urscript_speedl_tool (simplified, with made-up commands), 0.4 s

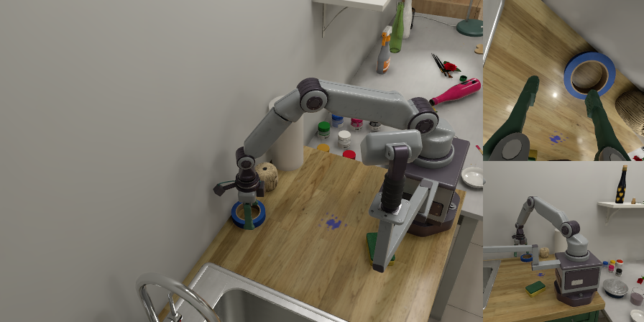R -64 1055 929, -1 100 0, 13 1 99, 80. Camera 1128, -6 67 74, 100 9 0

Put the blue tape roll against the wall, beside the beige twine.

speedl(in_tool([-0.103, -0.040, -0.101, -0.01, 0.01, 0.00]), a=5)
rq_move(1)
